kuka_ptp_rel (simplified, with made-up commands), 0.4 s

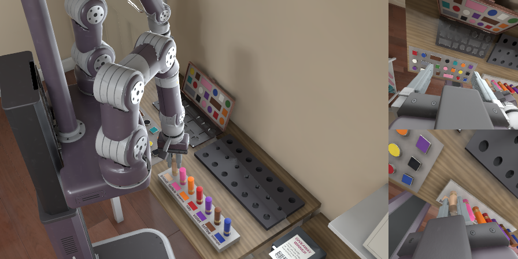R joints -44 8 73 92 -1 7 -18, 240 -14 81, 0 0 -100, 89 -45 0, 20. L joints 20 2 23 131 0 24 0, 294 276 254, 1 0 -100, 35 -94 0, 94. Torso joints 800. Base. Camera -28 -1000 1260, 23 67 -71, 94 -33 -1

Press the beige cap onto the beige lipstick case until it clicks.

R: PTP_REL {A1 0.30, A2 0.08, A3 -0.29, A4 0.03, A5 2.60, A6 0.16, A7 -2.89}
R: GRIP(34.0)
